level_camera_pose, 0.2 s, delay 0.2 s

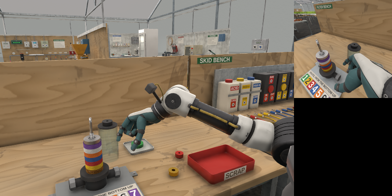R -72 298 602, -46 80 -39, -65 0 76, 45, tips 15 6 125, 15 88 126, 6 44 75, -10 40 67, -21 39 59. Base. Camera 413, 0 24 97, 100 1 0
R482574401454580461435500576045t500500500i500500500m500500500r500500500l500500500 B500500500

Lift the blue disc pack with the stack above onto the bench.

R469571398439569462447500585045m500500499r500500499
